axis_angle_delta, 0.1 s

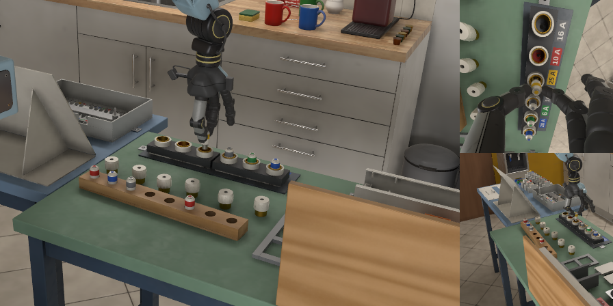R 862 0 97, 4 1 -100, 98 17 4, 17, tips 0 -21 176, 30 94 176, 0 19 178, -30 94 176. Camera -410 -792 742, 79 45 -43, 51 -86 5

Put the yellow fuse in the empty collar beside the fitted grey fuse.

position: 0.0 0.1 -1.4; gripper: 0.2; thumb: 0.0 0.7 -0.2; index: 0.0 0.0 0.0; middle: 0.0 -1.1 -0.4; ring: 0.0 0.0 0.0
